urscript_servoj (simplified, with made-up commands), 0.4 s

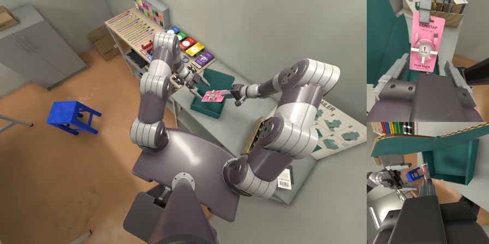R joints 1 43 17 95 75 47 -64, 501 -38 240, 13 70 -70, 2 -71 -70, 0. L joints 11 64 1 90 -116 -65 17, 493 89 212, -3 -83 -55, -98 13 -13, 94. Torso joints 903. Base. Camera -4 23 892, 33 14 -93, 39 -92 0
right: servoj([0.0144, 0.7565, 0.2987, 1.6530, 1.3094, 0.8122, -1.1131])
right: rq_move(254)
left: servoj([0.1932, 1.1240, 0.0214, 1.5677, -2.0328, -1.1362, 0.3047])
left: rq_move(0)
set_torso([0.903])
set_base([0.000, 0.000, 0.0000])

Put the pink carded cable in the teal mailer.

right: servoj([0.0124, 0.7566, 0.3075, 1.6498, 1.3401, 0.8119, -1.1254])
right: rq_move(255)
left: servoj([0.1922, 1.1262, 0.0211, 1.5654, -2.0323, -1.1367, 0.3055])
set_base([0.000, 0.000, 0.0002])
